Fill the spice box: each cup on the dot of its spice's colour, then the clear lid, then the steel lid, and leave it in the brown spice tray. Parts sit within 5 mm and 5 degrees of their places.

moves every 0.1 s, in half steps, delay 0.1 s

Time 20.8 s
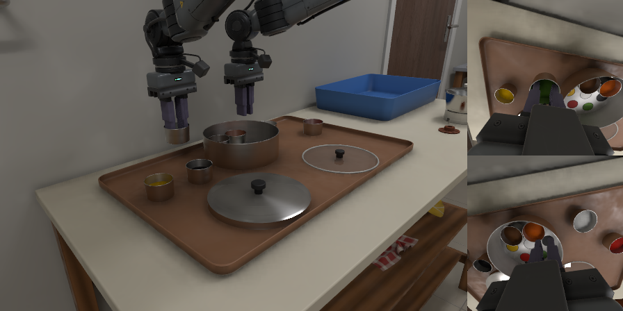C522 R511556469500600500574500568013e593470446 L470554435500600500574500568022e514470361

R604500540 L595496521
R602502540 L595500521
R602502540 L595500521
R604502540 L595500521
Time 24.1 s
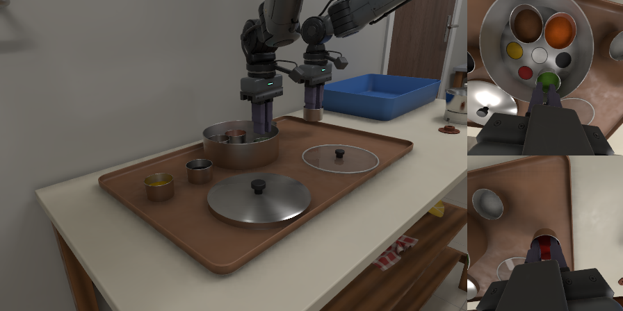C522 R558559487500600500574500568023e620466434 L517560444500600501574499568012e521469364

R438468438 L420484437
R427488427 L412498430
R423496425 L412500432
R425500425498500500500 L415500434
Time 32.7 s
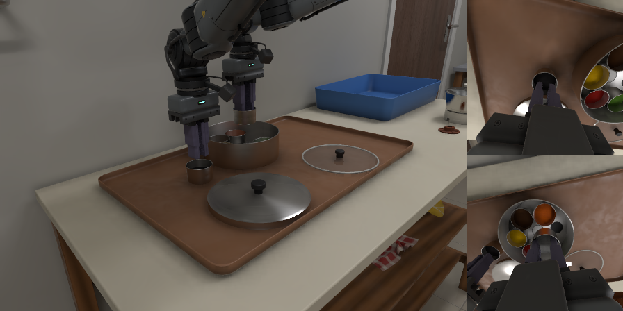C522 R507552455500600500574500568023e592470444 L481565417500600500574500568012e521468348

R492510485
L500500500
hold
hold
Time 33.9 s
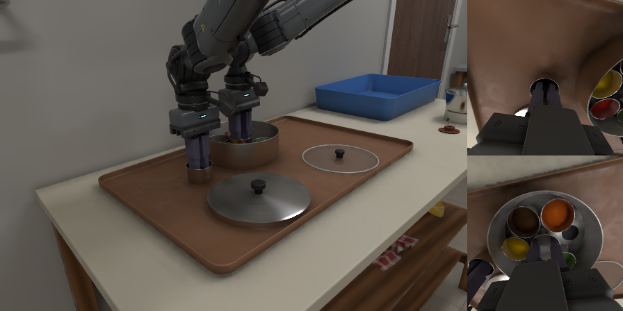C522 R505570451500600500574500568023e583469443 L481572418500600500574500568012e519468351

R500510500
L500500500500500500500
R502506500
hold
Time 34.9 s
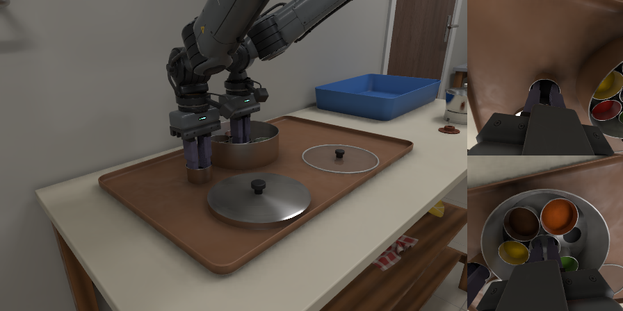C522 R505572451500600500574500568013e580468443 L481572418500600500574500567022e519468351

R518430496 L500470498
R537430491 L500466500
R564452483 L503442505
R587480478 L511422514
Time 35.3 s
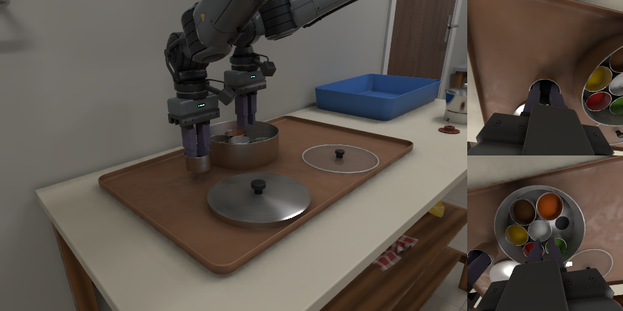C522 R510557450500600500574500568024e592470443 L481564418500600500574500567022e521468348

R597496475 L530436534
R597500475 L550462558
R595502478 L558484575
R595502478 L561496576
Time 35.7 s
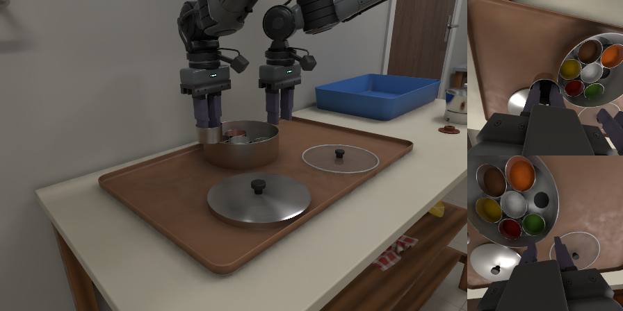C522 R528555445500600500574500568038e612469442 L487553425500600500574500567022e519467346

R595500476 L563500576
R595502476 L563498576
R594508478 L563498576
R588520480 L563500576
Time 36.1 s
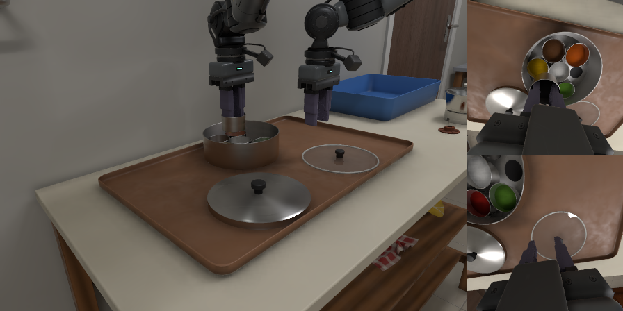C522 R552556440500600500574500568038e631464440 L502552444500600500574500567022e515470358

R562542484 L558502571
R533560492 L549504560
R509554496 L533508544
R502540500 L520512526
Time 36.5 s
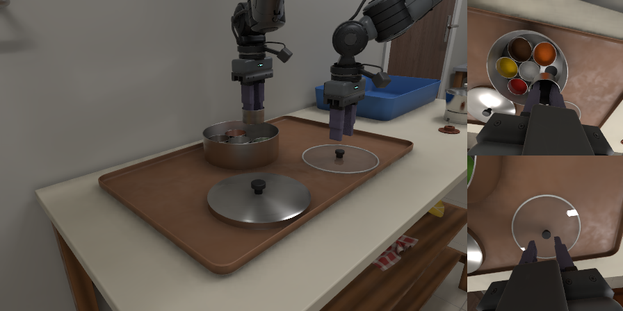C522 R564566437500600500574500568038e638460437 L514553458500600500574500567022e515470372

R500522498 L513510511
hold
L500500500
hold
hold
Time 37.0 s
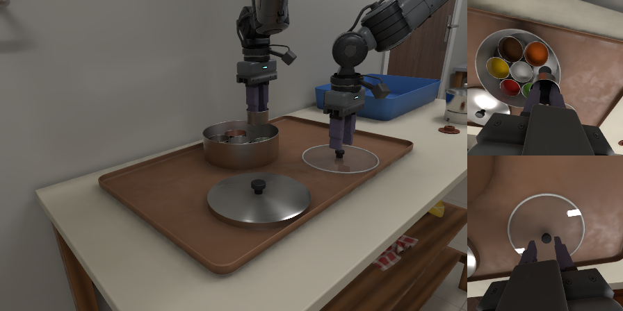C522 R564570437500600500574500568038e636461436 L516555461500600500574500567022e517469377

hold
Le487502497
R500500502
R499504504 L496506501
R500510508 L500518500
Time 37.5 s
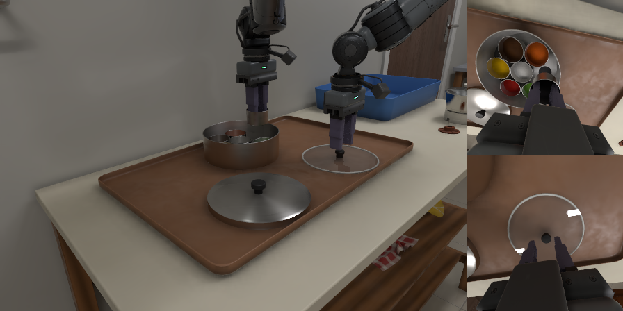C522 R564570437500600500574500568038e636461436 L516555461500600500574500567022e515469376

R500516508 L500538500e499498513
R500520502 L500556500
R500520500 L498560500
R500518500 L500552500
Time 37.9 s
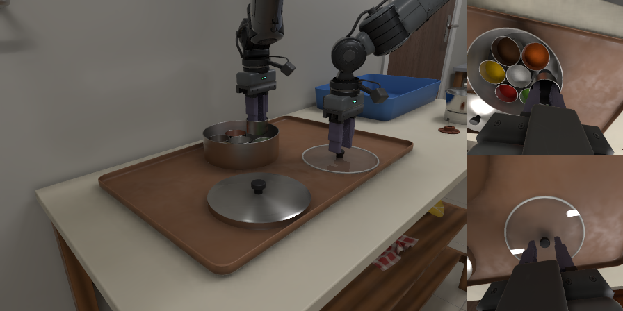C522 R564573438500600500574500567038e634462436 L516563461500600500574500567022e515469380

R500512500 L500536502
R500508500498500500472 L500520500500500500490
L500510500
R500502500500500500500
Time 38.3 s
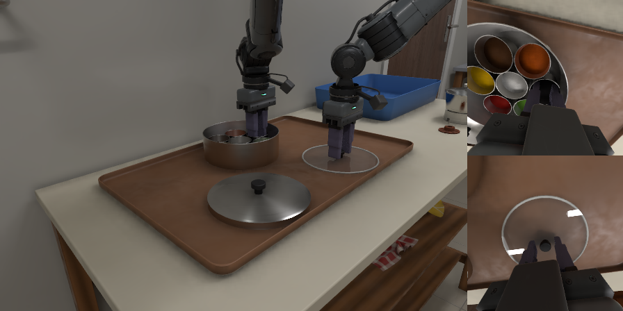C522 R564576438500600500574500568038e632462436 L516571461500600500574500567022e516468385

L500504498
hold
hold
hold
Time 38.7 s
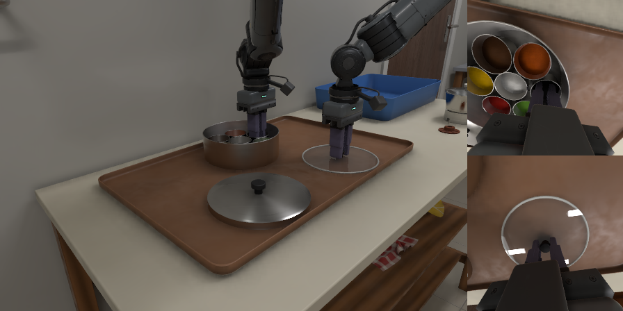C522 R564576438500600500574500568021e632462436 L516572461500600500574500567012e516468385

L500500500
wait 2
R500486500 L500472500e493506477
R500472500 L499444496500498500531
R500466500e521492510 L492430475
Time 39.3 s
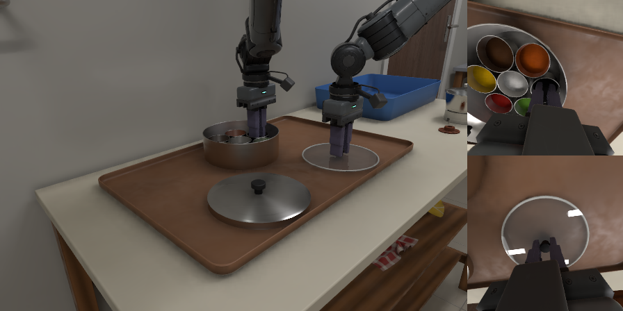C522 R564574439500600500574500568021e633462436 L516568461500600500574500567012e515468384

R500462502 L484432450500500500500
R492438502 L474454424
R480418503 L470480404
R449434510 L470496398
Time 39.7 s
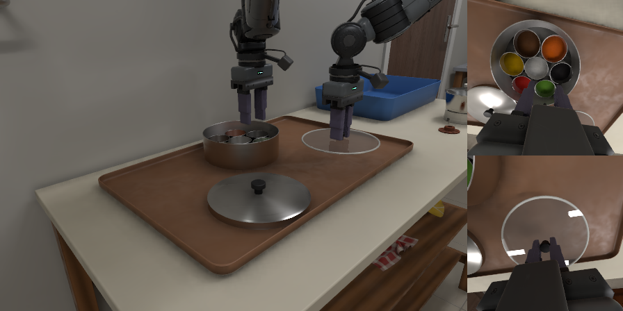C522 R562562439500600500574500568021e638460438 L512556449500600500574500568044e513470366

R418462519 L474500397
R398482522 L474502395
R398492522 L482502395
R401494523 L492500395
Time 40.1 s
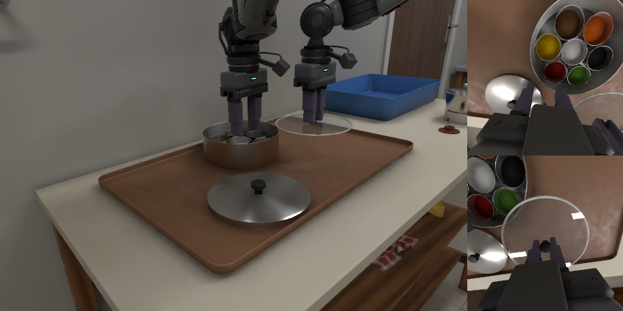C522 R545555442500600500574500568021e630464441 L507556426500600500574500568043e514468345

R399494524 L498500396
R399494524 L507502396
R400494521 L514504400
R408494521 L520522419
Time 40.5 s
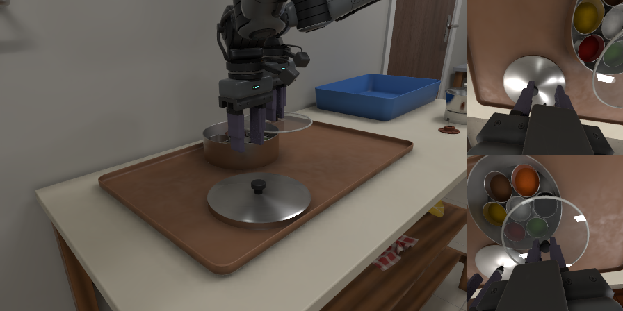C522 R523554447500600500574500568021e610469442 L507556403500600500574500568043e517460326

R418494519 L522540444
R438494516 L514544470
R459496510 L506538488
R481498505 L502522500
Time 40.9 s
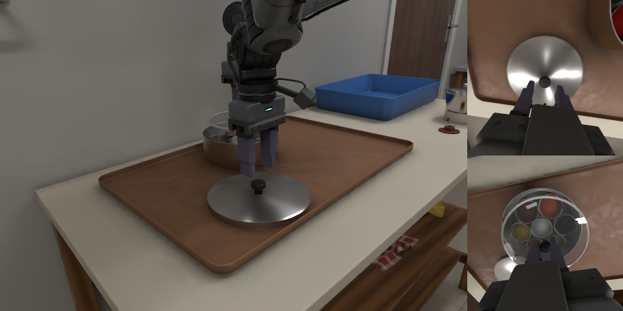C522 R506553451500600500574500568021e593470443 L511564392500600500574500568043e519456319

L502508501
hold
R500500500
R500502500
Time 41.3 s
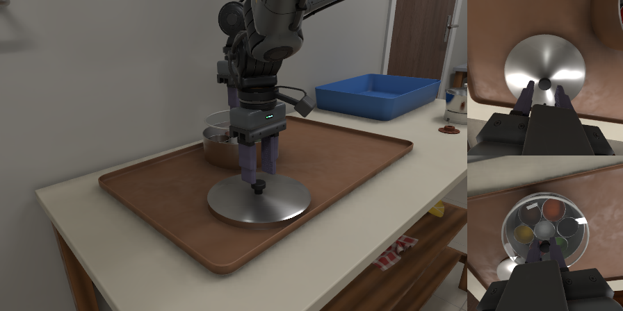C522 R505553451500600500574500568021e590470444 L511566392500600500574500568043e519456320

R500514502 L498508500
R500532502 L498518500
R499546502 L498526500
R498552500 L498528500
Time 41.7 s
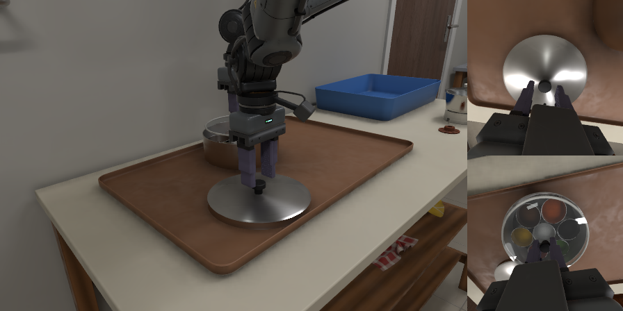C522 R505558451500600500574500568021e589470443 L511568392500600500574500568043e519457321

R500542498 L498520500
R500528498500500500513 L500512500502500500472
R500516500 L502506500
R500508502 L500502500500500500500
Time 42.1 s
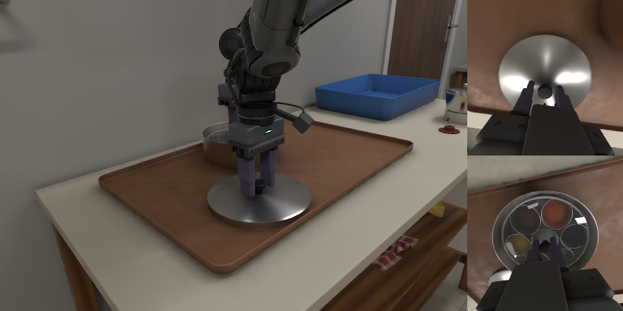C522 R505566451500600500574500568021e584469442 L511572392500600500574500568043e519459324

hold
hold
R500502500
hold
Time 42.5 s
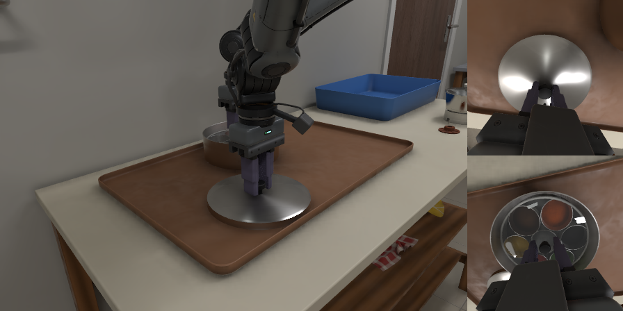C522 R505567451500600500574500568034e584469443 L511573392500600500574500568027e519459324

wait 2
R502472501500500500540 L500472500e490492484
R510446506500500500540 L500444502
R533440519500500500540 L499420506
R559444533500500500540 L500412518
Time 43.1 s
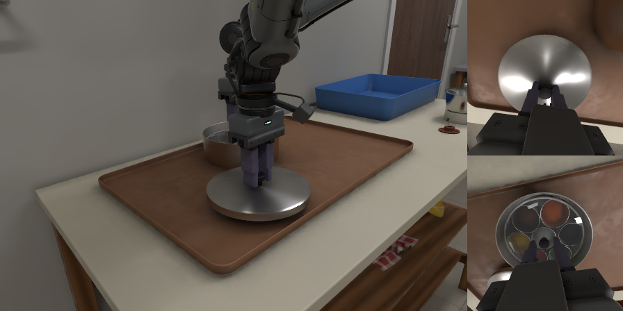C522 R505561452500600500574500567034e588470443 L511566392500600500574500568027e518457320

R576456546500500500540 L497432550
R584470550500500500540 L494460581
R586476554502500500535 L491480601
R586476554 L491490603
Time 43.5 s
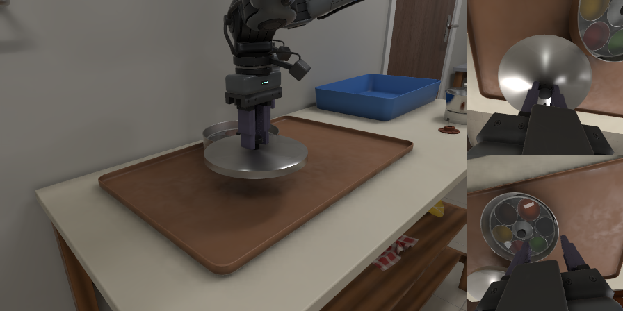C522 R520551460499600500574501567069e605470443 L510552402500600500574500568027e516458321

R586476552 L491494601
R586476550 L491494601
R578478545 L491494603
R569482541 L491494601
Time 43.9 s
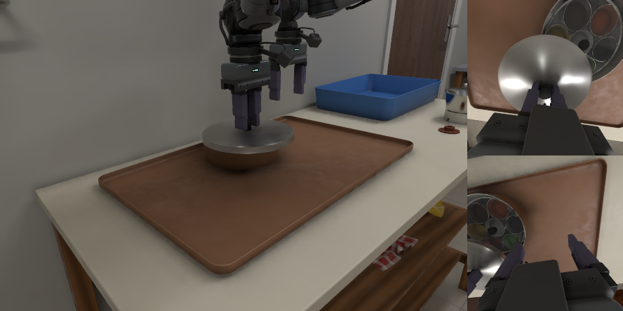C522 R539545472499600500574500568090e620467438 L508551425500600500574500568027e513466339

R550486531 L491494593
R536490520 L492494582
R519496510 L494494561
L495496542
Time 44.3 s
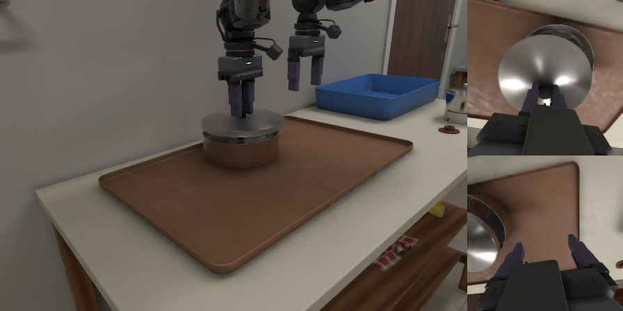C522 R551542479499600500574500568090e625464431 L506550445500600500574500568027e512470358

L499498521
hold
L500500500
hold
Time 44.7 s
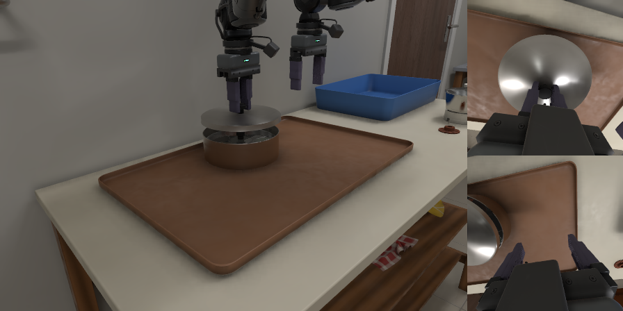C522 R552542480500600500574500568090e625464431 L505549451500600500574500568027e511470364

L498500500
L500512500
L500526500
L500536500
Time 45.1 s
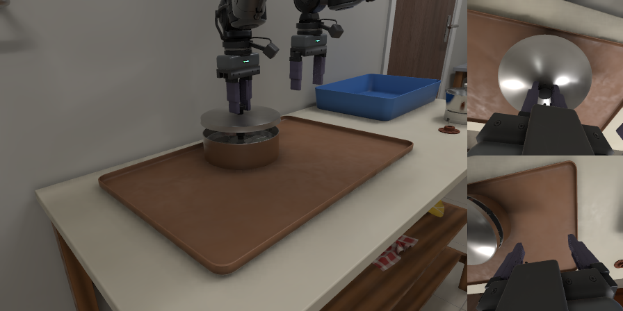C522 R551542480500600500574500568090e625464431 L505550451500600500574500568027e512470364

L500542500
L500536500
L498524500500500500513
L498510500
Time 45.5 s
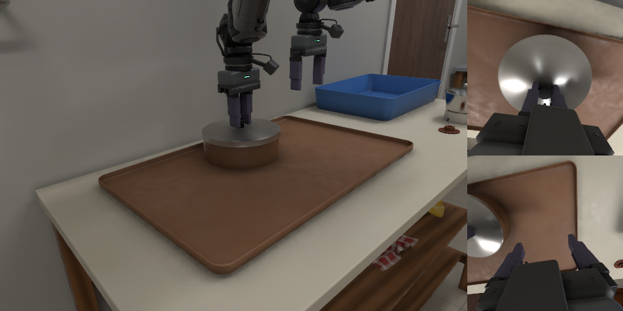C522 R552542480500600500574500568090e625464431 L505559451500600500574500568027e513470367

hold
hold
hold
R500498500
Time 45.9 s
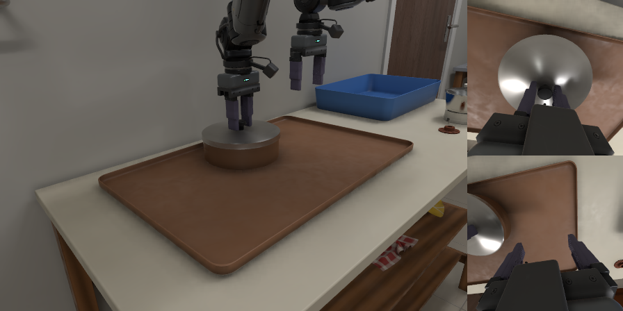C522 R552542480500600500574500568090e625464431 L505560451500600500574500568040e513470368

hold
hold
hold
L500474500500500500540
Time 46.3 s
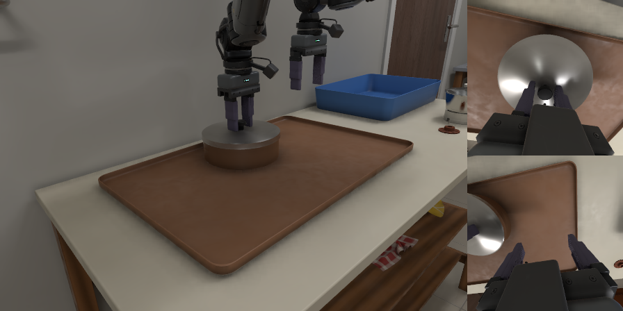C522 R552542480500600500574500568090e625464431 L505560451500600500574500568040e513470368

L499444496500500500540
L489426480500500500540
L478424460498500500540
L469436437498500500529
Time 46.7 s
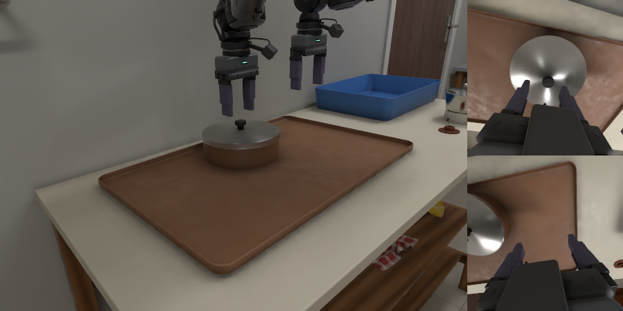C522 R552542480500600500574500568090e625464431 L503548448500600501574500568068e512470362

L462452423
L461464421
L465470430
L474476449
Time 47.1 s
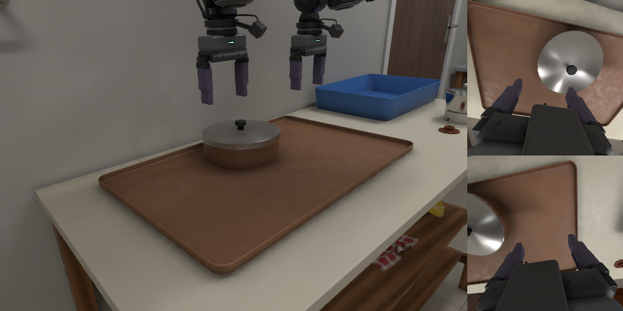C522 R551542480500600500574500568090e625464431 L496537432500600500574500568090e512468346

L481484463
L490492482
L497498495
hold
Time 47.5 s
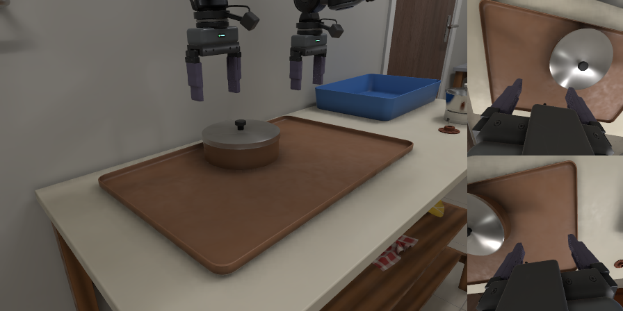C522 R552542480500600500574500568090e625464431 L492534426500600500574500568090e514466339

hold
hold
hold
hold
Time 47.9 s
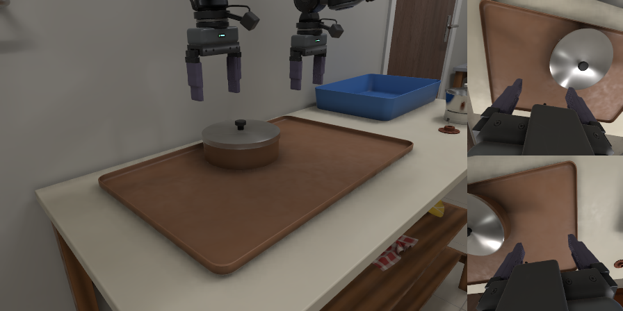C522 R551542480500600500574500568090e625464431 L492534426500600500574500568090e514466339

hold
hold
hold
hold
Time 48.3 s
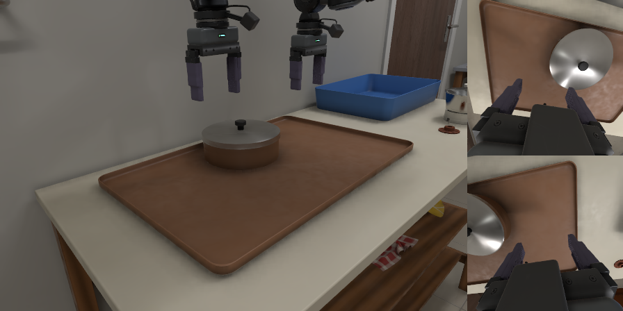C522 R552542480500600500574500568090e625464431 L492534426500600500574500568090e514466339

done
